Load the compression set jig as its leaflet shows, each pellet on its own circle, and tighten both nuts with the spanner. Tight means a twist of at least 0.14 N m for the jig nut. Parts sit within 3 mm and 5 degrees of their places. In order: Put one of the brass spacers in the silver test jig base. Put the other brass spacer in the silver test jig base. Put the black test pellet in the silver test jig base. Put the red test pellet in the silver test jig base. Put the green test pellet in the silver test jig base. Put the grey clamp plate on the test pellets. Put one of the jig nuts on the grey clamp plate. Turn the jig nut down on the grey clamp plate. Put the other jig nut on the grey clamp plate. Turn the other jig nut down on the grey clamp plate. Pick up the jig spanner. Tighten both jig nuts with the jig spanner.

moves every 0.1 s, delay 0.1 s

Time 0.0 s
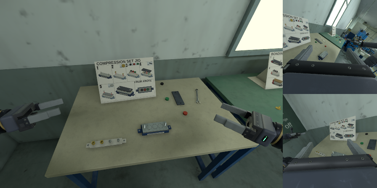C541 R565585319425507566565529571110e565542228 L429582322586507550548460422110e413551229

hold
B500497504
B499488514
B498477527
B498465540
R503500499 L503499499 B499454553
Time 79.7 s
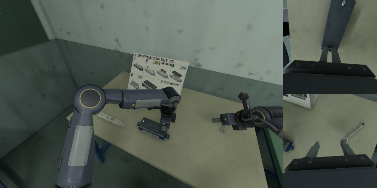C541 R597631343497583556600500505067e604559235 L529651345500600500529500596013e456576321

L499500500501547500500
L499500500501557499500
L499500500500559499500
L499500500500560500500
L499500500501559500500e497516508
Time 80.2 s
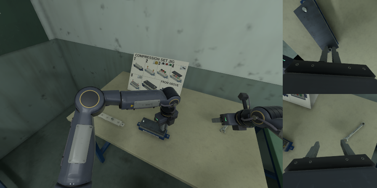C541 R597631343497583556600500505067e604559235 L529652345500600500592500538012e454581324

L499500500501560500500
L500500500500560500500
L500500499500560500500
L499500499500559499500
L499500499500560499500
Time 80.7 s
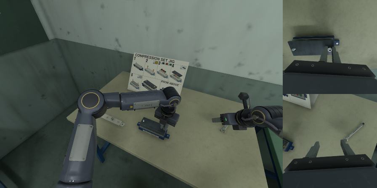C541 R597630343497583556600500505067e604559235 L529651345499600500577500436012e453588328

L499500499500561500500e498514506
L499500499500561500500
L499500499500559500500
L499500499500559500500
L499500499500559500500
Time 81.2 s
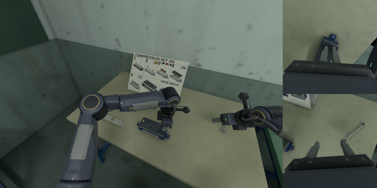C541 R597630343497583556600500505067e604559235 L529651344500600500479500402012e452594330

L499500499500561500500e500514505
L499500499500561499500
L498500499500559499500
L498500499500561500500
L498500499500560501500
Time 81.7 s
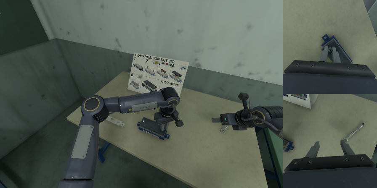C541 R597631343497583556600500505067e603559235 L529652344501600500403501475013e451599332

L498500500500559500500e502510503
L498500500500560500500
L498500500501557500510
L498500500501535500507
L498500500500513500500
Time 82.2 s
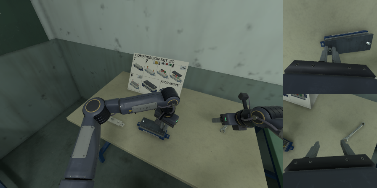C541 R597631343497583556600500505067e603559235 L529652344500600500429500570014e451603333

hold
L500499498500496500500
L500499498500476500500e502500500
L500499499500453500500
L500499499500442500500
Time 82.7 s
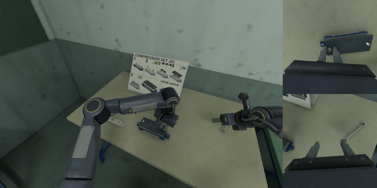C541 R597631343497583556600500505067e604559235 L529652344500600500423500564020e452603333

L499499499500440500500
L499499499500439500500e500494498
L499499499500440500500
L500499499500439500500
L499499499500440500500
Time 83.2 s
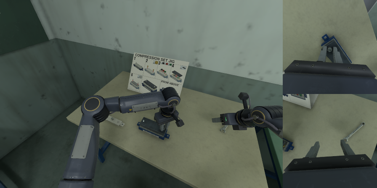C541 R597630343497583556600500505067e603559235 L529652344500600500412500452020e452599332

L499499500500440500500e500493498
L499499500500440500500
L499499499500440500500
L499499499500439500500
L499499499500440500500
